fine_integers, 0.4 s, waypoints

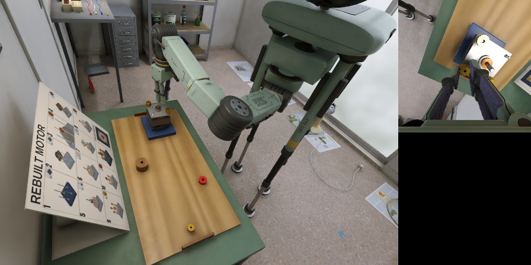R 520 -334 144, 0 0 -100, 99 12 0, 19. Base. Camera 975 207 646, -58 -42 -69, -68 72 14
51986,-33376,14392,20777,23554,-20,1863,0,0,0

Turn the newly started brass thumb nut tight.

51997,-33389,14393,16549,26692,-20,3371,-15,-8,-1
